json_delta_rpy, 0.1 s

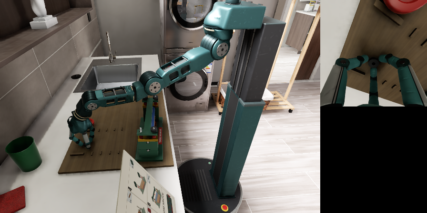R 699 207 28, 0 0 -100, -100 -2 0, 31, tips 0 -24 152, 20 12 152, -20 12 152. Base. Camera 377 884 672, -4 -83 -56, -100 5 -2

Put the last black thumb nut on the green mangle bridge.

{"arm": {"grip": 0.15, "thumb": {"thumb_x": 0.0, "thumb_y": 1.3, "thumb_z": 0.0}, "index": {"index_x": -1.2, "index_y": -0.7, "index_z": 0.0}, "middle": {"middle_x": 1.1, "middle_y": -0.6, "middle_z": 0.0}}}
